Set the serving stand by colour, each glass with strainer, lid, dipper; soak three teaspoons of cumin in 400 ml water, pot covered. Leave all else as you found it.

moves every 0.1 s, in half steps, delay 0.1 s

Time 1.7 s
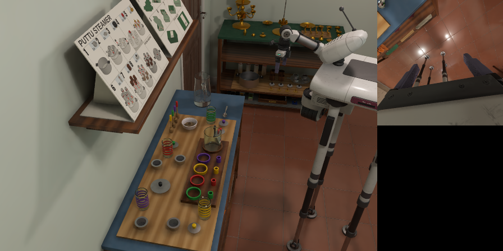C537 R633758734500600500555500583110e711742721

R500460500e500460500
R500460500e500460500
R500460500e500460500
R500462500e500462500
R500462500e500462500
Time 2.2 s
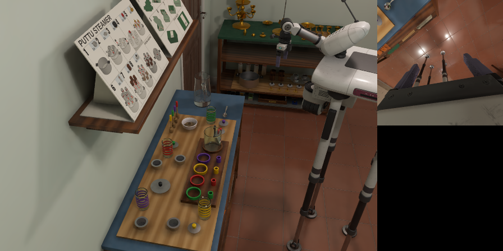C537 R633748734500600500555500583110e711732721

R500460500e500460500
R500458500e500458500
R500460500e500460500
R500462500e500462500
R500464500e502464501
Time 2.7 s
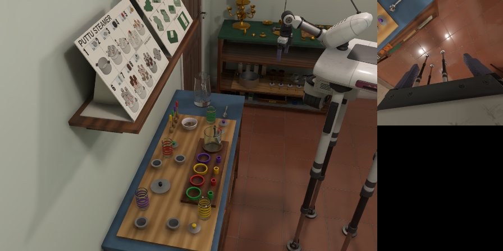C537 R633737734500600500555500583110e711722721

R500460500e502460501
R500458500e502458501
R500462500e502458501
R500470500e504464500
R500480500e504476500
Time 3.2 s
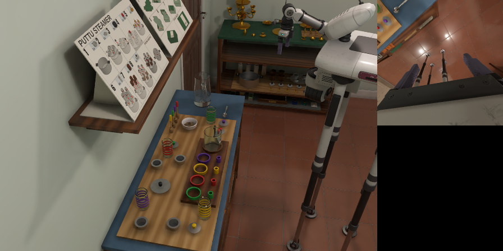C537 R633728734500600500555500583110e711713721

hold
hold
hold
hold
R487512484500498500468e503488493
